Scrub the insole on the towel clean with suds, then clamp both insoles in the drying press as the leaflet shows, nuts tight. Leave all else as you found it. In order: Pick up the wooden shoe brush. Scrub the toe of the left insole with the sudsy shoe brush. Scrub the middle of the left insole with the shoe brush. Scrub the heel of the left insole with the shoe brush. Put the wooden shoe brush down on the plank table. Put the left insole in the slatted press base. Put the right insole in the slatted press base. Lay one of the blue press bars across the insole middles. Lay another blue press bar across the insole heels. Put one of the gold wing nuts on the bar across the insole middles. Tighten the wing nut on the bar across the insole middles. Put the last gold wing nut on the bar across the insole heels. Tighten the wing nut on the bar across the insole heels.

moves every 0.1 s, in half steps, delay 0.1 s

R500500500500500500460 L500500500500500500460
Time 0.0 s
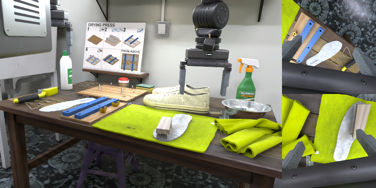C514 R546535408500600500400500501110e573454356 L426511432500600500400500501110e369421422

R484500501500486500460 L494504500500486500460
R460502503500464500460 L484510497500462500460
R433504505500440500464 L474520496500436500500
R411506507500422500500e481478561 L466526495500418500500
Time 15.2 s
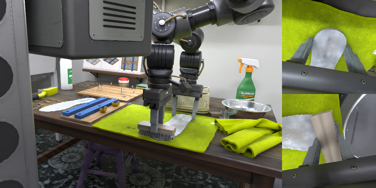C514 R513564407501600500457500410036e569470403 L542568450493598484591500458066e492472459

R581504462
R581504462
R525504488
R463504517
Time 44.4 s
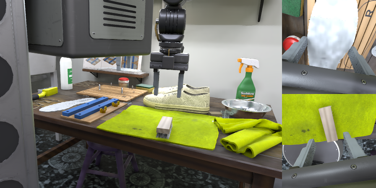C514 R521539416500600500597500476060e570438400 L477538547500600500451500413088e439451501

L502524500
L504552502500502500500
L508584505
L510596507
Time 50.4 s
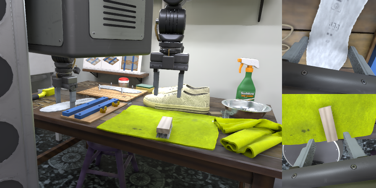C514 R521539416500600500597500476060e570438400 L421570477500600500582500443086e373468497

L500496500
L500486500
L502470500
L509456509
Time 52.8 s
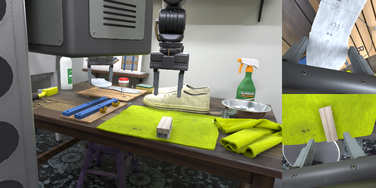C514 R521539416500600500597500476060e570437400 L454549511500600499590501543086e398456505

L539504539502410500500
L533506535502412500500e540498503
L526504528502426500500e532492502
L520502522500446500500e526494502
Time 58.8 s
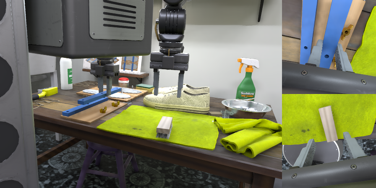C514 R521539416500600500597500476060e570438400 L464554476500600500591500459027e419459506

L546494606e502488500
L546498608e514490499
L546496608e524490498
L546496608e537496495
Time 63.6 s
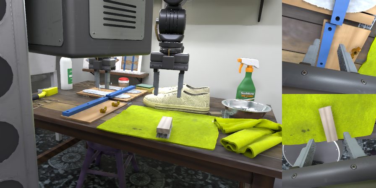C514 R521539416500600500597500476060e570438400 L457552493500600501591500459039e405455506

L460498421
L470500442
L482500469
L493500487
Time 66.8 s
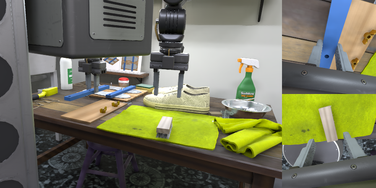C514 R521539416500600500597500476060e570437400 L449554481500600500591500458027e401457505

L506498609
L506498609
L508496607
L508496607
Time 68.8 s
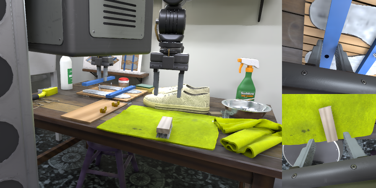C514 R521539416500600500597500476060e570437400 L447555550500600500591500458027e412458506

L500522500
L500522500
L500524498
L500522500
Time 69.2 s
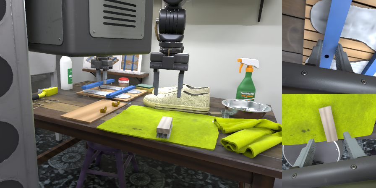C514 R521539416500600500597500476060e570437400 L447560550500600500591500458027e414461506

L500514500
hold
hold
hold
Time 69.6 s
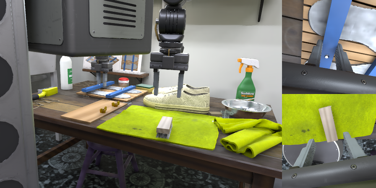C514 R521539416500600500597500476060e570437400 L447562550500600500591500458027e415463506

hold
L500510500
L500520500500500500515
L500518498
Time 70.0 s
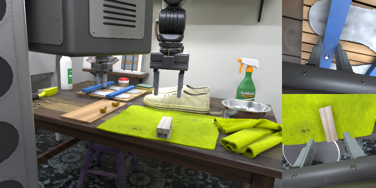C514 R521539416500600500597500476060e570437400 L447563550500600500591500458027e415463506

hold
L500500500
L500496500
L500476500
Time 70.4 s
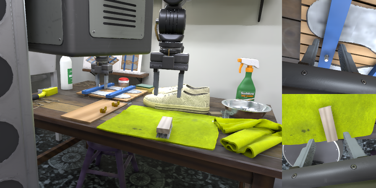C514 R521539416500600500597500476060e570437400 L447565550500600500591500458042e416465506

L502450494500500500494
L510438471500504500500
L520444443500506500500
L530466418500510500500
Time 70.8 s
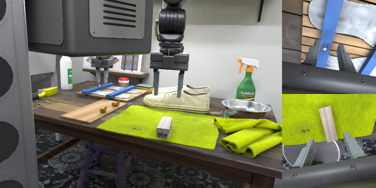C514 R521539416500600500597500476060e570437400 L448556546500600500590500457036e412460506

L537484405498510500500
L538496399498512500500
L540498397498512500500e498490500
L538500397500512500500
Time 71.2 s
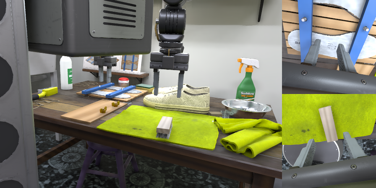C514 R521539416500600500597500476060e570437400 L456553528500600500587500450036e406455506

L540500395498510500500
L540500395498510500500
L538498397498512500500
L538498397500512500500
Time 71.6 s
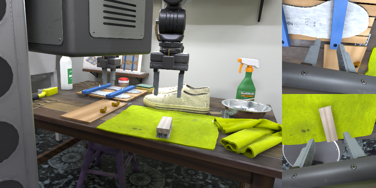C514 R521539416500600500597500476060e570437400 L462552510500600500584500445036e409455506

L538498397500512500500e552500498
L540500399498512500500e565498495
L540498403498510500500
L532498418498508500500
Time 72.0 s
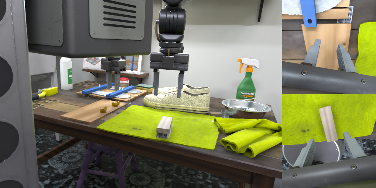C514 R521539416500600500597500476060e570437400 L471552487500600500578500438036e419455506

L523500438500506500500
L511500467500504500500
hold
hold
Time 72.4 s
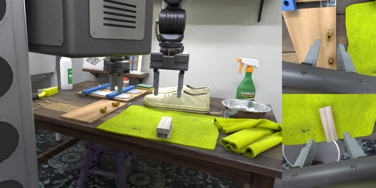C514 R521539416500600500597500476060e570437400 L475552476500600500576500435036e429455504

hold
L500522498
L500544496500502502500
L498558496
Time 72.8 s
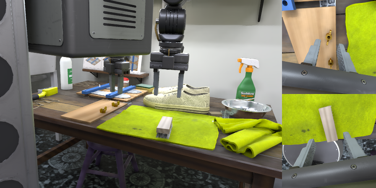C514 R521539416500600501597500476060e570437400 L475555476500600500576500435036e429456504

L500552500500502500500
L500548500
L500540498500500498464
L498524500500500500500
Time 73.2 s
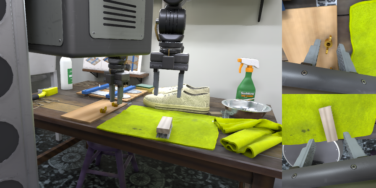C514 R521539416500600500597500476060e570437400 L475565476500600500575500434036e431465504

hold
L500500500
L500496500
L500474500
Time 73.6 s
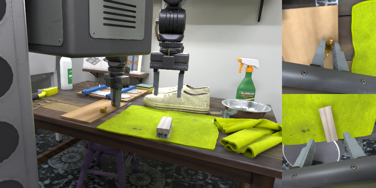C514 R521539416500600500597500476060e570437400 L475567476499600500575500434017e431467503

L502450502500496500500
L503430518500476500500e485444507
L501428536500452500500
L502448556500426500500
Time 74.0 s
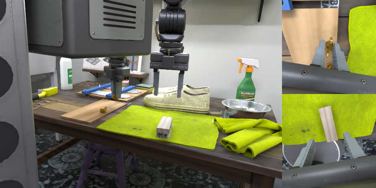C514 R521540416500600500597500476060e570437400 L475557478500600500581500442017e429461504

L503474570500408500500
L504490579500398500500
L502492578500396502500e482496503
L502490578502396502500
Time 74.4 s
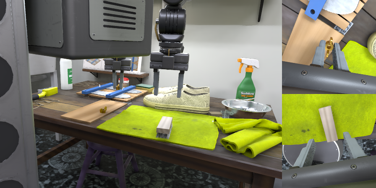C514 R521539416500600500597500476060e570437400 L475552490500600499600500492017e423457505

L504488579502396500500
L502490578502396500500e496494500
L502492576500396500500e502486500
L504490579502396500500
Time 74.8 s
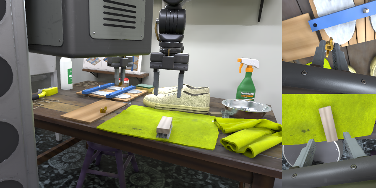C514 R521539416500600500597500476060e570437400 L476550508500600499574501567017e421456505

L504490579502396500500
L502490578502398500500e516496497
L502490574502400500500e522492496
L503490562502416500500
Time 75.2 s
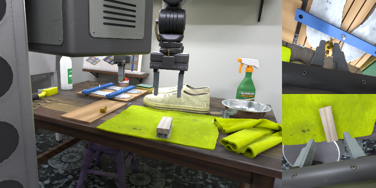C514 R521540416500600500597500476060e570437400 L476548523500600499513501599017e423456505

L502492546500436500500
L500496526500466500500
hold
hold
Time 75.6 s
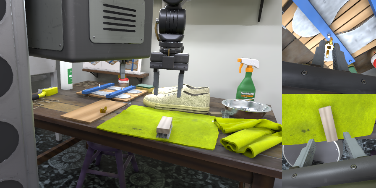C514 R521539416500600500597500476060e570438399 L477547531500600499475501597017e427456504

hold
L502514500
L502530500
L502542500
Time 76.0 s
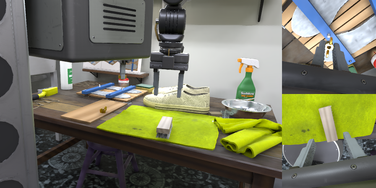C514 R521539416500600500597500476060e570438399 L477548531500600500475501597017e427456504

L500540500502500500500
L500534500
L500526500
L500516500
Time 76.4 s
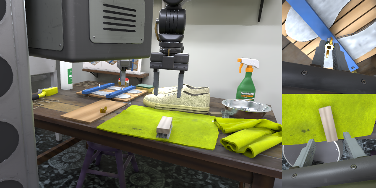C514 R521539416500600500597500476060e570438399 L477555531500600500475500597017e428461504

hold
hold
L500498500
hold
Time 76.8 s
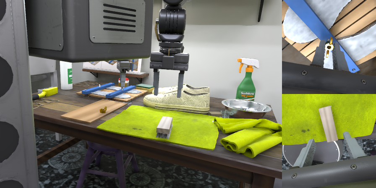C514 R521539416500600500597500476060e570438399 L477557531500600500475500597017e428463504

hold
L500502500
L500506500
L500510500
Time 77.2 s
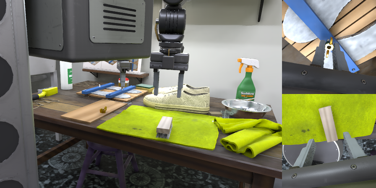C514 R521539416500600500597500476060e570438399 L477557531500600500475500597017e429463504

L500510500
L500514500
L500518500
hold
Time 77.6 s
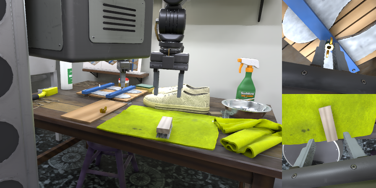C514 R521539416500600501597500476060e570438399 L477558532500600500475500597017e429463504

hold
hold
L498508500
L498500500
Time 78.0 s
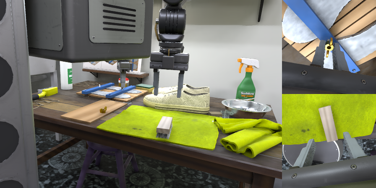C514 R521539416500600501597500476060e570438399 L477558532500600501475500597017e429464504

L498498498500500498500
L498496498500498494500
hold
L500498500
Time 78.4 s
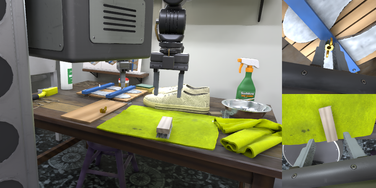C514 R521539416500600500597500476060e570438399 L477558531502600501474500597017e427463504

L502500498
hold
hold
L500498500502500496500
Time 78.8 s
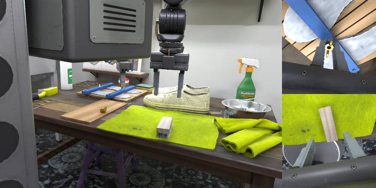C514 R521539416500600500597500476060e570438399 L477558531503600500474500597017e426463505

L500500500503500492500
L500500500503500488500
L500500500503500488500
L500498500503500490500
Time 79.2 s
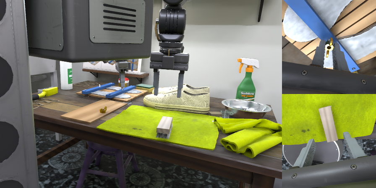C514 R521539416500600500597500476060e570438399 L477558531508600502474500597017e422464505

L500498498503500492500
hold
hold
hold
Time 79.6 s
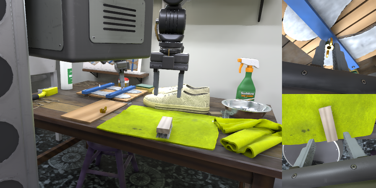C514 R521539416500600500597500476060e570438399 L477557531513599504474500597017e417464506

L500502500
L500504500
L500508500
L500510500
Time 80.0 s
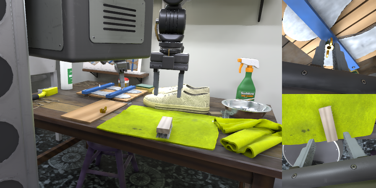C514 R521539416500600500597500476060e570438399 L477558531513599504474500597017e418464506

L500512498
L502514500
L502506500
hold
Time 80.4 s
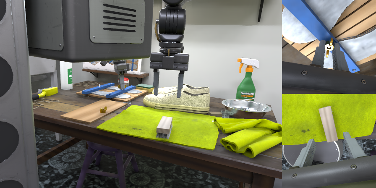C514 R521539416500600500597500476060e570438399 L477560531512599504474500597017e418466506

hold
L502502500500500500529
hold
hold
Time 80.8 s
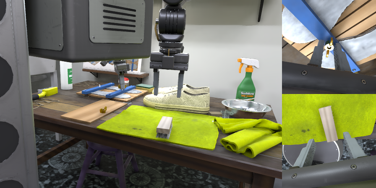C514 R521539416500600500597500476060e570438399 L477560531512599504474500597030e418466505

L500498500
L500498498498500502500
L498498494495500514500
L503500488494500526500
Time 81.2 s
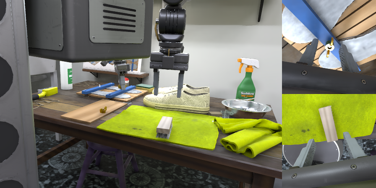C514 R521539416500600500597500476060e570438399 L477560531512599503474500597046e419466505

L521498490496496522500
L535500491497492510500
L537500487500490502500
L532500478500490500500e527498494
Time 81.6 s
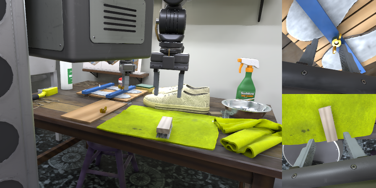C514 R521539416500600500597500476060e570438399 L482560529500600500471500596046e432466503

L518498469500490500500
L505498464500488500500
L489500463500488500500
L474500468500490500500
